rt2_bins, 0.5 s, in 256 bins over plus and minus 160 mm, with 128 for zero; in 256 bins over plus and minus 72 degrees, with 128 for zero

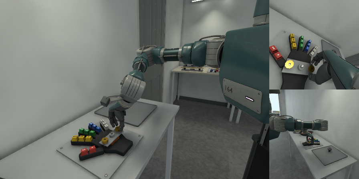R 475 -143 74, -2 2 -100, 65 -76 -2, 32, tips 15 23 124, 24 70 126, 6 70 125, -10 40 66, -21 39 59. Base. Camera 385 355 407, 2 -95 -31, -100 -1 -3

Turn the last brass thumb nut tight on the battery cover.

0 128 128 132 131 130 232 169 128 128 128 128 128 128 128 128 128 128 128 128 128 128 128 128 128 128
